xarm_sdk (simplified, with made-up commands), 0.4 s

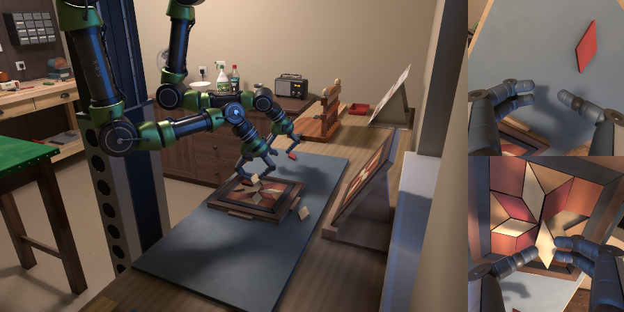R 360 96 65, 0 0 -100, -94 -34 0, 21, tips 0 -19 129, 12 19 131, -12 19 130. L 361 344 58, 0 0 -100, 82 57 0, 31, tips 0 25 130, 12 -24 131, -12 -24 131. Base. Camera 785 -806 581, -45 80 -39, 88 47 -5
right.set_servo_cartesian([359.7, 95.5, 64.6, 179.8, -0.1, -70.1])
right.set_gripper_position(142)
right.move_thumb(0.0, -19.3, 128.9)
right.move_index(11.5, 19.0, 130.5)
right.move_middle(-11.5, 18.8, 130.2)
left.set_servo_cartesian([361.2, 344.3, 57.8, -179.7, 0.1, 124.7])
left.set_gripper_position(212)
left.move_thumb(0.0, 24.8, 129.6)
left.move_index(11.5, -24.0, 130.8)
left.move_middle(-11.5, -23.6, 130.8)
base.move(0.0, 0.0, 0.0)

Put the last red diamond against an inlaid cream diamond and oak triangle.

right.set_servo_cartesian([361.8, 111.4, 51.0, 179.8, -0.1, -67.8])
right.set_gripper_position(44)
right.move_thumb(0.0, -13.3, 126.1)
right.move_index(11.5, 14.1, 128.5)
right.move_middle(-11.5, 15.2, 128.5)
left.set_servo_cartesian([375.8, 413.4, 48.1, -179.7, -0.2, 133.7])
left.set_gripper_position(211)
left.move_thumb(0.0, 25.0, 129.7)
left.move_index(11.5, -23.2, 130.7)
left.move_middle(-11.5, -23.7, 130.7)
